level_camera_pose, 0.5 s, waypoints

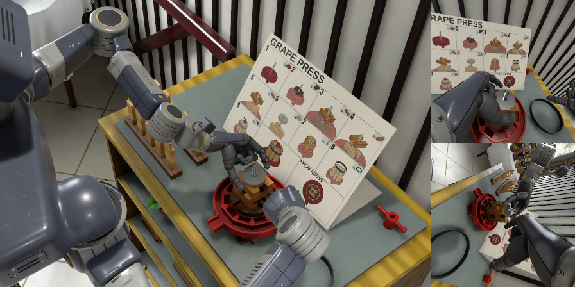R 162 950 631, 46 82 34, -59 0 81, 62, tips 15 -6 124, 14 99 125, 6 43 74, -10 41 66, -21 39 60. L 86 978 775, 50 70 -51, -71 0 -70, 49, tips 15 -3 124, 15 -90 125, 7 -45 70, -10 -40 61, -21 -39 55. Base. Camera 1143, 0 75 66, 100 0 0
R540738408546582534441500581062t500500500i500500500m500500500r500500500l500500500 L522745444550570449429500430049t500500500i500500500m500500500r500500500l500500500 B500500500

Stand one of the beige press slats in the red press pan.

Rm500500499r500500499 L522733444550570449429500430049t500501500m500501503r500500504l501500504
